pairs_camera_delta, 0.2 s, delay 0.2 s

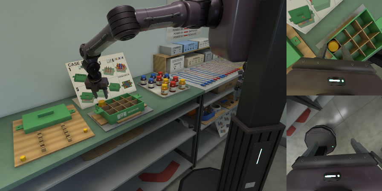R 655 14 1173, 4 90 43, 99 -10 12, 110. L -235 3 1004, 7 69 72, 99 2 -11, 49. Base. Camera 1349, -4 -90 -43

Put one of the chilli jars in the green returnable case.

R: position x=+0 y=+0 z=+0 | L: position x=+36 y=-68 z=-5 rotation rx=+0.0 ry=+0.0 rz=+0.1 grip=+6 | base forward=+0 left=+0 turn_left=+0.0
